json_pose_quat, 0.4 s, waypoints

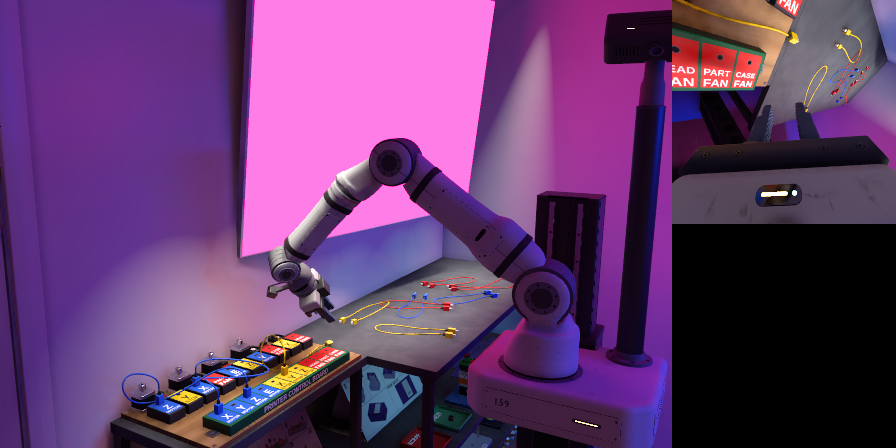R -5 -555 147, -70 12 -71, -66 -50 56, 31. Base. Camera 1287 278 654, -83 -52 -18, -53 85 0
{"arm": {"position": [-0.005, -0.555, 0.147], "rotation": [0.138, 0.790, -0.480, -0.357], "gripper": 0.031}, "base": [0.000, 0.000, 0.000]}

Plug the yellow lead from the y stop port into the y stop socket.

{"arm": {"position": [-0.045, -0.586, 0.126], "rotation": [0.055, 0.875, -0.289, -0.385]}}
